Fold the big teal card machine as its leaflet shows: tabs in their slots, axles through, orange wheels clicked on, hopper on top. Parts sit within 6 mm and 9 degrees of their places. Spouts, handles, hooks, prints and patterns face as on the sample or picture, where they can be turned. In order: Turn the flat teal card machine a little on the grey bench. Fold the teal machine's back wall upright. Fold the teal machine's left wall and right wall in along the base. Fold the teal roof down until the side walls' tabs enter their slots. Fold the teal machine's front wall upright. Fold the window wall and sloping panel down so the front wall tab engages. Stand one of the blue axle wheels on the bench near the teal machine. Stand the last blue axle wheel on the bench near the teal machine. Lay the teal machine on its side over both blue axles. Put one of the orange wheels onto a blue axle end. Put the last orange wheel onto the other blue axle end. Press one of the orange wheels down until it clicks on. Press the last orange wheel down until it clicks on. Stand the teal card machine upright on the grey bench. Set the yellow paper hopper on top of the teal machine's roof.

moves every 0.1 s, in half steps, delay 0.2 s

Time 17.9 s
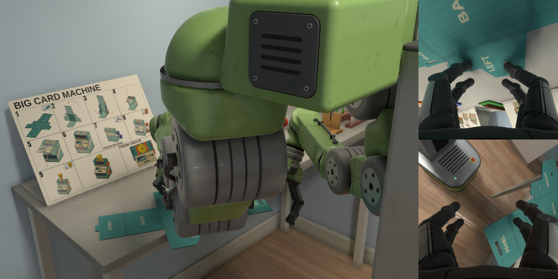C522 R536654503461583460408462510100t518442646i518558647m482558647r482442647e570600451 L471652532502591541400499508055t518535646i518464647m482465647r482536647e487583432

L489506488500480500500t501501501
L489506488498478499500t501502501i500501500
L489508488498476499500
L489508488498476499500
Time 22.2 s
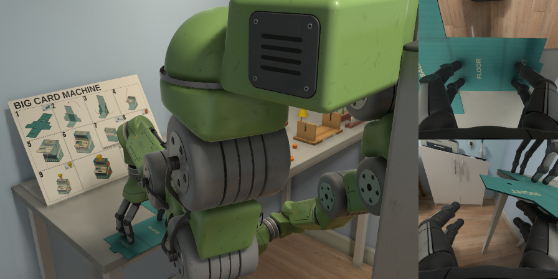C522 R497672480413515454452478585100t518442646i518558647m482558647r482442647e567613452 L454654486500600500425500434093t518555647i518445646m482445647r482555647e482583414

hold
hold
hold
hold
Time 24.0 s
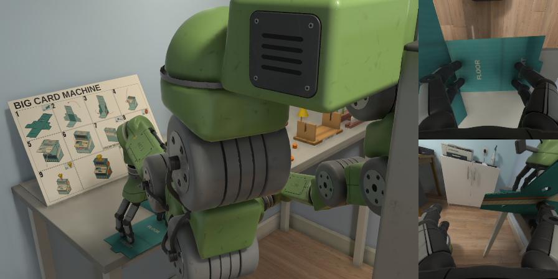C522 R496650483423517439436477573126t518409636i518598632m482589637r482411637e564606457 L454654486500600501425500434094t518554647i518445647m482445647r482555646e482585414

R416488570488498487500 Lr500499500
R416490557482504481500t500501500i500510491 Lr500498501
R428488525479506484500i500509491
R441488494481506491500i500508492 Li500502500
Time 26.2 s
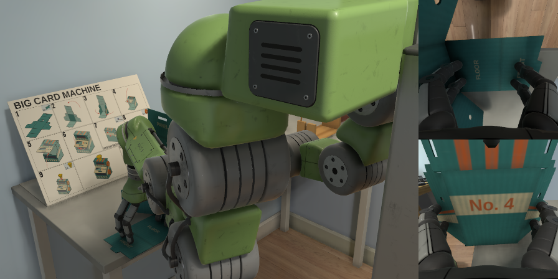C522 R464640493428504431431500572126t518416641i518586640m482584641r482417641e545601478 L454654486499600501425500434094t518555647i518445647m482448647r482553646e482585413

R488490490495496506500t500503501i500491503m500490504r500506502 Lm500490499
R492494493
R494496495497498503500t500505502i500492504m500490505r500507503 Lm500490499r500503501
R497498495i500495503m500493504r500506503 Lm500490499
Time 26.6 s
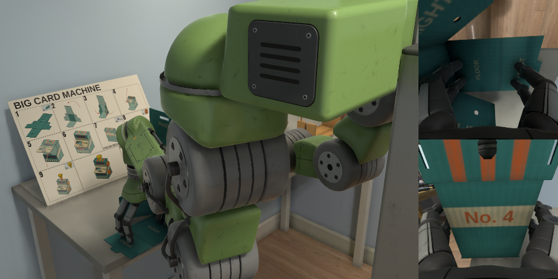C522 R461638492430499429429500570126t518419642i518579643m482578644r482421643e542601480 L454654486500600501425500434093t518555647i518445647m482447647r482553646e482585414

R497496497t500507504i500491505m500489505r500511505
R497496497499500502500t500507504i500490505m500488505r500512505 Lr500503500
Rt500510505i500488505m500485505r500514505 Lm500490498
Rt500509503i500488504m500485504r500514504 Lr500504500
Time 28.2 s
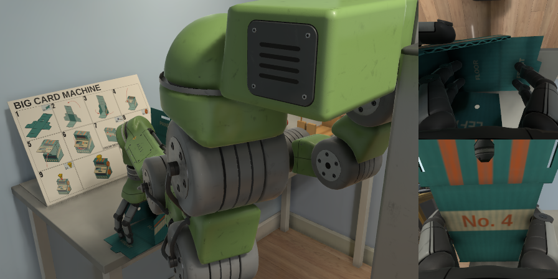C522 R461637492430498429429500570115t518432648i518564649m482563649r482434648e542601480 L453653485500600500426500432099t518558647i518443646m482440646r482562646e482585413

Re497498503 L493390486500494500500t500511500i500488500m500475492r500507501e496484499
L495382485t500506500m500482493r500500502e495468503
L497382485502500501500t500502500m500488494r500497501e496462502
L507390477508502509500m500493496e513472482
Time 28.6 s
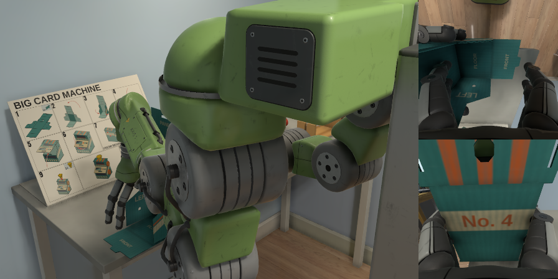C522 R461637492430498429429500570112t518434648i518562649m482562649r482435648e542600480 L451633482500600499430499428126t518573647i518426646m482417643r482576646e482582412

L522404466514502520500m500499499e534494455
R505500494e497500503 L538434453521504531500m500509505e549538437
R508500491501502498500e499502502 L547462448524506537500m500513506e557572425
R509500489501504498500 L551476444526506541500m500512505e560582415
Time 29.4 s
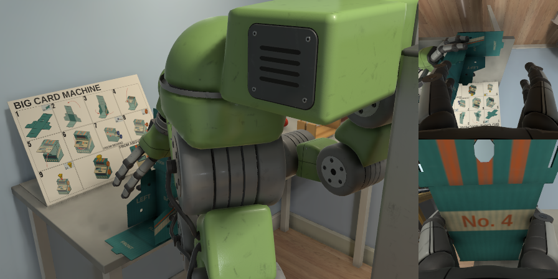C522 R462637490429498430430500571112t518434648i518562649m482562649r482435648e543601477 L465609466458585531429490431126t518574647i518426647m482425646r482574646e500600383

L556510509548504533500
L538516538549504526500
Re504520493 L499510560537504516500e500526476
L462504565520502507500
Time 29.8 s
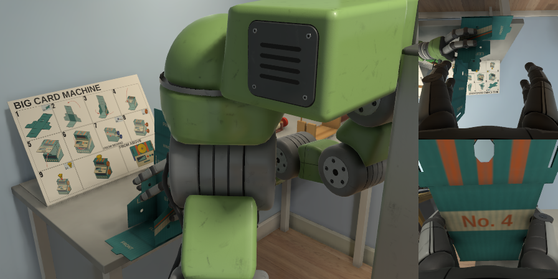C522 R462637490428498430430500572112t518434648i518562649m482562649r482435648e544602476 L475610467441558556429495430126t518574647i518426647m482426646r482574646e503615367

L440498557
L439494534
L446492498
L455494472
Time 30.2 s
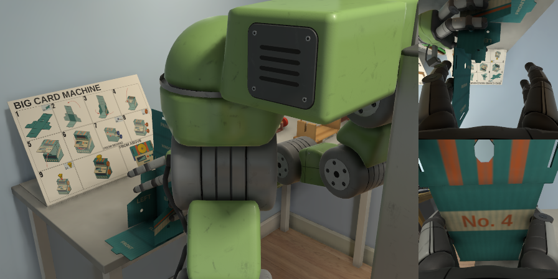C522 R462637490428498430430500572112t518434648i518562649m482562649r482435648e545604475 L465610479439551561429499430126t518574647i518426647m482426646r482574646e503615373

L462500462502500501500
L471506469502500501500i500503501
L485506484
Li500506502
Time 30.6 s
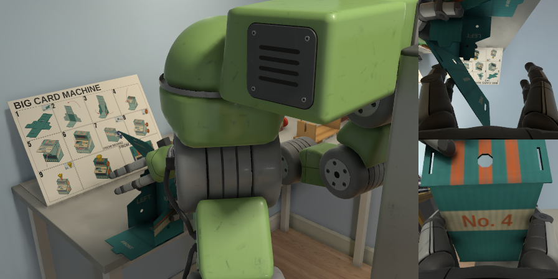C522 R462637489428499430430500572112t518434648i518562649m482562649r482435648e545604475 L457610474440550562428500430126t518574647i518422645m482426646r482574646e502615367

Li500507503
hold
Li500507503
hold
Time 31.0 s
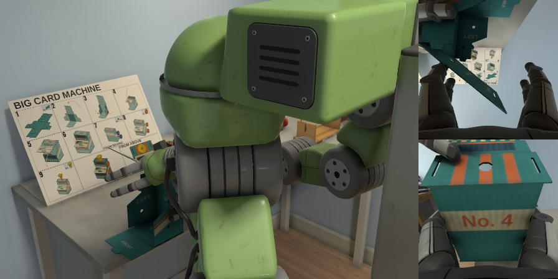C522 R462637490428498430430500572112t518434648i518562649m482562649r482435648e545604475 L456611473440550562428500430126t518574647i518424646m482426646r482574646e502616367

Li500507503
hold
hold
hold
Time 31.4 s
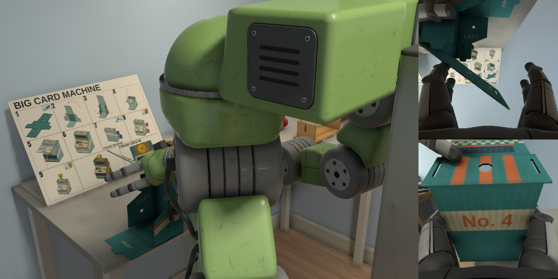C522 R462637490428498430430500572112t518434648i518562649m482562649r482435648e545604475 L456611473440550562428500430126t518574647i518426647m482426646r482574646e502616367

hold
Li500505501
Rt500512503i500477504m500473504r500528505
Ri500476504m500472504r500529505 Li500504501
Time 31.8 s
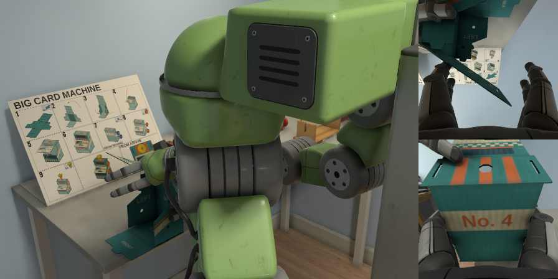C522 R462637490428498430430500572112t518434648i518562649m482562649r482435648e545604475 L456611473440550562428500430126t518574647i518427647m482426646r482574646e502616367

hold
Li500503501
Li500502501
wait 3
L497506497498500499500i500502501
L494512498494500495500
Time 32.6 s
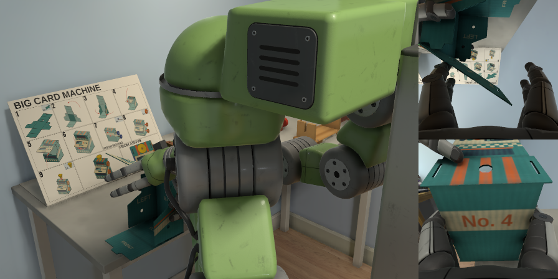C522 R462637490428498430430500572112t518434648i518561649m482561649r482435648e545604475 L456611473440550562428500430126t518574647i518427647m482426646r482574646e502616367

L492512501485500484500e494492537
L490506505474498475500e485478566
L489502509465498467500
L488502511462500462500i500501500
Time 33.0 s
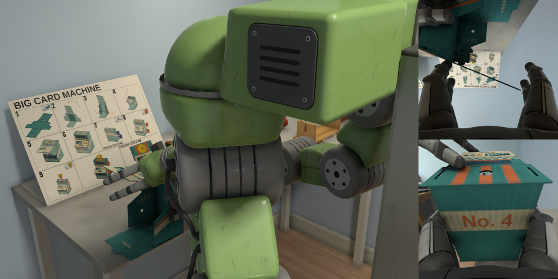C522 R462637490428498430430500572111t518434648i518561649m482561649r482435648e545604475 L455613473444559558428500430126t518574647i518427647m482426646r482574646e501614374

L487504509459500459500
L487504509459500459500
Re499502502 L487504509459500459500e451422587
L487506509459500459500
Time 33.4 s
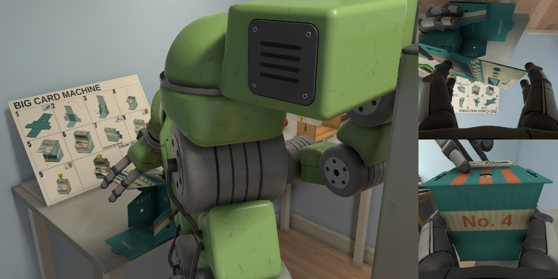C522 R462637490428498430430500572111t518434648i518561649m482561649r482435648e545604475 L453615475464586536429500430126t518574647i518427647m482426646r482574646e493599392

L487506509460500463500
L488506505465500467500
L492508501476500476500i500501501
L494510498488500487500
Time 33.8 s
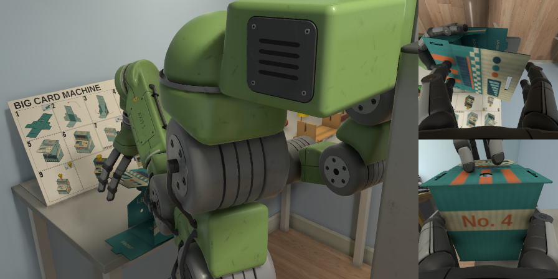C522 R462637490428498430430500572111t518434648i518561649m482561649r482435648e545604475 L451616477491599509429499430126t518574647i518426646m482426646r482574646e483581407

L497514495
L497512495498500499500
L500508494
hold
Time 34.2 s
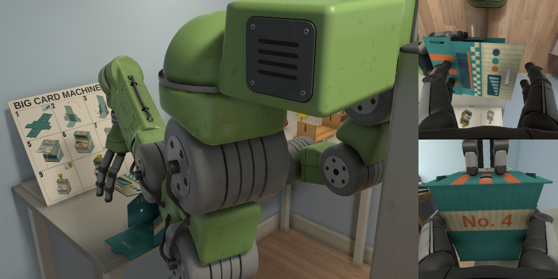C522 R462637490428498430430500572111t518434648i518561649m482561649r482435648e545604475 L450618477500600500429500430126t518574647i518425647m482425646r482574646e481578410

Li500503501m500502501
hold
Rt500509503i500483504m500479504r500522505 Li500504501
Rt500503501i500494502m500493502r500507502 Lm500503501
R503500500t500499500i500501500m500501500r500499500e500508500
R507500504501500498500e503510500
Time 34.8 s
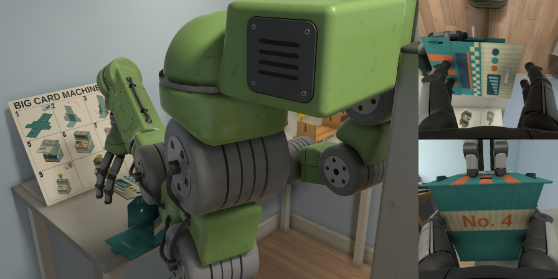C522 R462637490428498430430500572114t518433648i518563649m482562649r482435648e545604475 L450619477501600500429501430126t518574647i518425646m482425646r482574646e481578409

R510500506503500497500t500500501i500500501m500500501r500500501e507510501 L500504497i500504502
R512500510504500495500t500499500i500500501m500500501r500500501e506508502 L498506496499500502500i500505502m500504502e499500504
R514500512505500497500t500495500i500504501m500504501r500496500 L495508493501500498500i500506502m500505502e497502495
R513500509504500498500i500506499m500507499r500494498 L494508492m500506503
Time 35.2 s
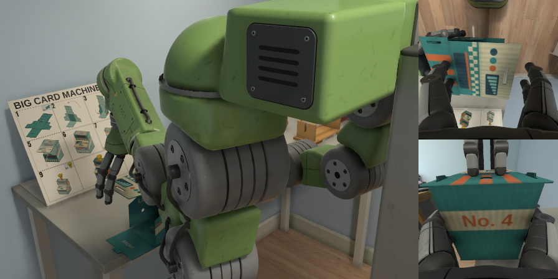C522 R464638491428501430430500572122t518429647i518567648m482566648r482431648e546606474 L450619477501600501429501430126t518574647i518423645m482423645r482574646e481578409

R509500505503500497500t500496499i500508498m500509498r500493498 L495508490501500498500i500506502
Rt500499499i500504498m500504498r500497499 Li500505502m500505502
Rm500502499
Rt500501500 L500504497499500502500
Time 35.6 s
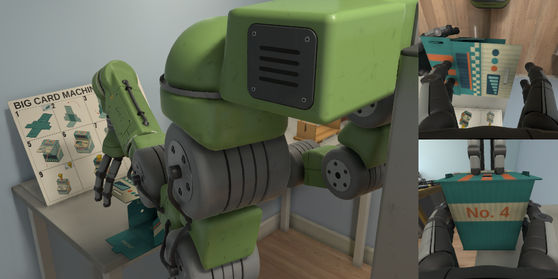C522 R466638493428504430430500572126t518425646i518574647m482574647r482424646e547606475 L449620476503600503429504430126t518574647i518427646m482426647r482574646e480579408

hold
Ri500501500
Li500502501
hold
R501498496
Li500502501m500503501
Re500514500 Lm500502501
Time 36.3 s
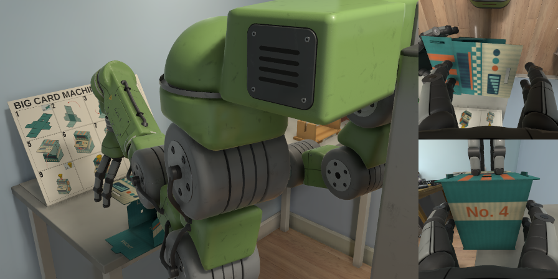C522 R466638493428504430430500572126t518426646i518575646m482574647r482425646e547606475 L449620476503600503429505430126t518574647i518427647m482427647r482574646e480579408

Li500501501
hold
Rt500506500i500494500m500494500r500506500
Rt500512500i500488500m500489500r500512500
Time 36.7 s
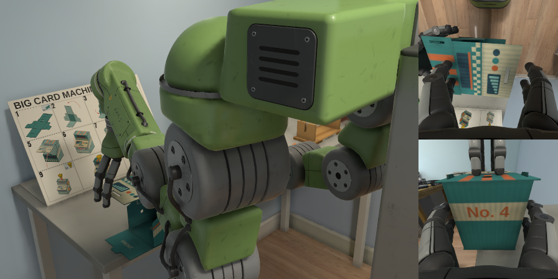C522 R466638492428504430430500572126t518426646i518575646m482574647r482425646e547607474 L448620476503600503429504430126t518574647i518427647m482426647r482574646e480579408

Rt500512500i500488500m500489500r500512500 Li500501500
Rt500510500i500489500m500490500r500512500 Lm500502500
Rt500506500i500496500m500496500r500505500
Rt500497500i500499500m500501500r500501500
Rt500499502i500491502m500492502r500509502
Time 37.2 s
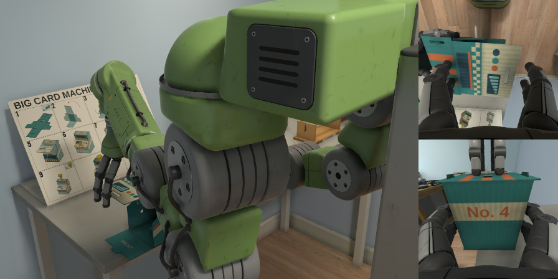C522 R466638492428504430430500572107t518439646i518562647m482562647r482439646e547607474 L448620476503600503429504430126t518574647i518427647m482426647r482574646e480579408

Rt500506502i500483502m500483502r500517502e497506503
Rt500511503i500478502m500478502r500523502 L501504496i500501500
hold
L502506491505500497500i500500501
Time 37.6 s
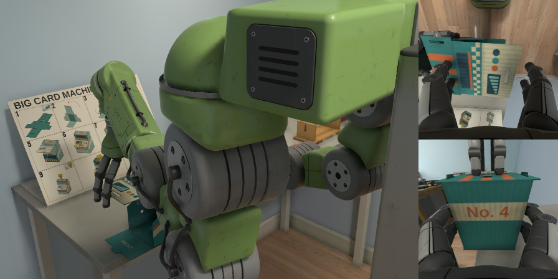C522 R466638493428504430430500572105t518439648i518560647m482560647r482440647e547607474 L448620476503600503429504430126t518574647i518426647m482426646r482574646e480579408

L505512485515502486500i500500501m500503502
L507516477524502476500
L508516470532502467500i500502500
L509520463538502462500i500501500
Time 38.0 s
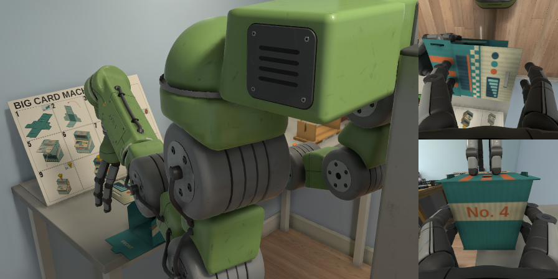C522 R466638492428503430430500572105t518438648i518560647m482560647r482440647e548607474 L449622474513598513429518432126t518574647i518425647m482427647r482574646e479582402

L510526458541502459500m500499499
L508532454541502459500m500498499
L507536453539500457500
L504540453539500457500
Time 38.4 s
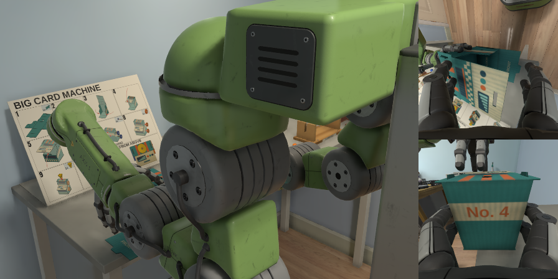C522 R466638492428504430430500572105t518438648i518560647m482560647r482440647e548607474 L452627466541583539440556444126t518574647i518426647m482428647r482574646e479591387

L497546458539500457500
L489550467539500457500
L482554471539500457500
L486550483536500465500
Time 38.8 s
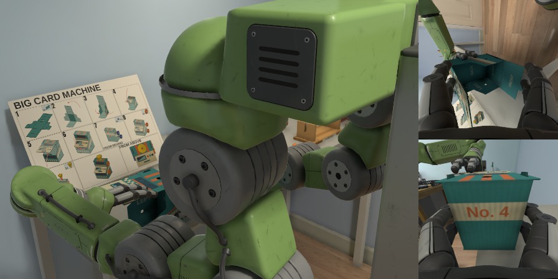C522 R466638492428504430430500572105t518438648i518560647m482560647r482440647e547607474 L452635458562552559463586464126t518574647i518426647m482426647r482574646e477600379

L500538497525500474500
L515516510515500486500
L524496518505500494500
L524478518
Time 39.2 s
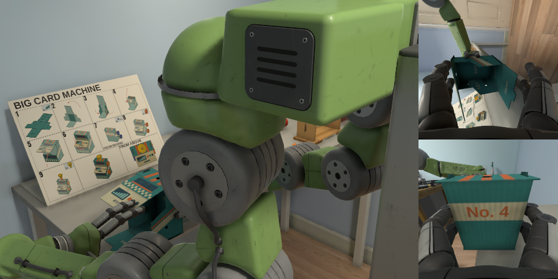C522 R465638492428504430430500572105t518438648i518560647m482560647r482440647e548607474 L451643458570525566481597483126t518574647i518426647m482425646r482574646e472605379

L518466513m500502501
L511460512
L508460515m500502501
L507462522
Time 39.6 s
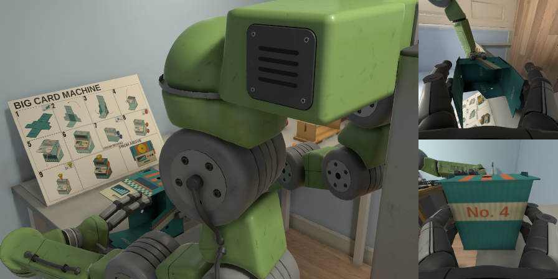C522 R466638492428504430430500572105t518438648i518560647m482560647r482440647e547607474 L455637461570525566482597483126t518574647i518426647m482426647r482576645e475604379

L508468528m500500499r500497502
L505476534r500496503
L501486538r500494503
L500494540m500499500
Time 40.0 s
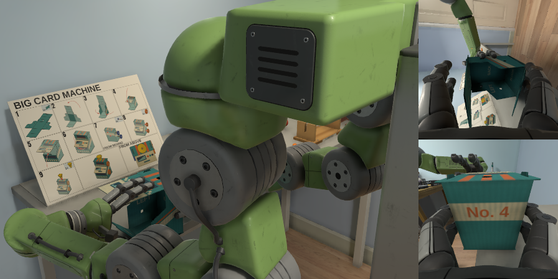C522 R466638492428503430430500572105t518439648i518560647m482560647r482441647e548607474 L456630467571525566482597482126t518574647i518426647m482427647r482578645e474602382

L499498538r500494502
L498500530r500496501
hold
hold
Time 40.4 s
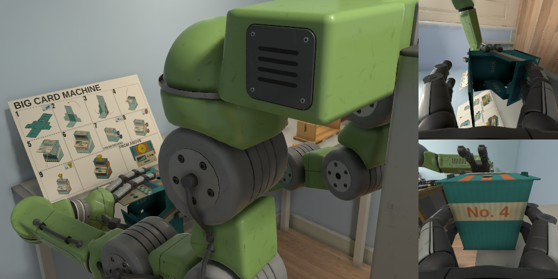C522 R466638493428504430430500572105t518439648i518560647m482560647r482441647e548607474 L455630475571525566482597482126t519575647i518426647m482426646r482573647e471602386

hold
hold
hold
Lr500498500
